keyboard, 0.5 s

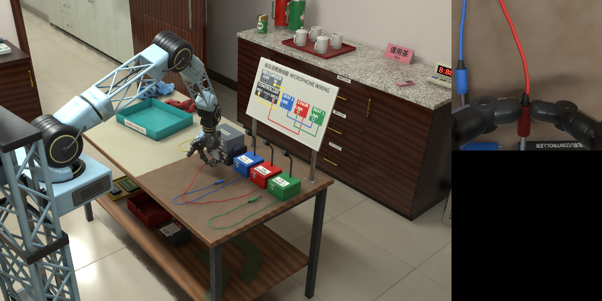R -81 1212 1959, -5 100 6, -64 -8 77, 6, tips 0 -17 157, 30 106 172, 0 12 160, -30 100 174. Base. Camera 1280, 0 51 86, 100 0 0

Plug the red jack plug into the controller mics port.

> d13 f19 w36 e1 x6 ring 0 -4 1
